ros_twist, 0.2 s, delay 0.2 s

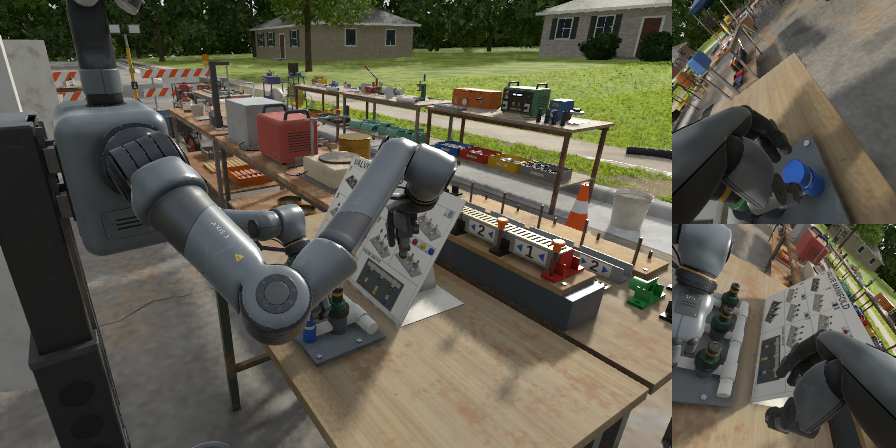R 524 -299 276, 0 0 -100, 42 91 0, 37, tips 16 20 123, 26 74 124, 6 74 125, -13 40 66. L 371 -171 94, 0 -1 -100, -12 99 -1, 36, tips 16 -20 123, 26 -72 124, 6 -73 124, -13 -41 63. Base. Camera -14 -903 665, 49 78 -39, 85 -53 0

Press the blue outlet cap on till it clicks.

right_twist: {linear: {x: 0.000, y: 0.000, z: 0.000}, angular: {x: 0.00, y: 0.00, z: 0.00}}
right_gripper: {position: 0.038}
right_thumb: {thumb_x: 0.000, thumb_y: 0.000, thumb_z: 0.000}
right_index: {index_x: 0.000, index_y: 0.000, index_z: 0.000}
right_middle: {middle_x: 0.000, middle_y: 0.000, middle_z: 0.000}
right_ring: {ring_x: 0.000, ring_y: 0.000, ring_z: 0.000}
left_twist: {linear: {x: 0.000, y: 0.000, z: 0.000}, angular: {x: 0.00, y: 0.00, z: 0.00}}
left_gripper: {position: 0.035}
left_thumb: {thumb_x: 0.002, thumb_y: -0.008, thumb_z: 0.000}
left_index: {index_x: 0.001, index_y: 0.005, index_z: 0.000}
left_middle: {middle_x: 0.000, middle_y: 0.005, middle_z: 0.000}
left_ring: {ring_x: 0.001, ring_y: -0.001, ring_z: 0.006}
cmd_vel: {linear: {x: 0.000, y: 0.000}, angular: {z: 0.00}}
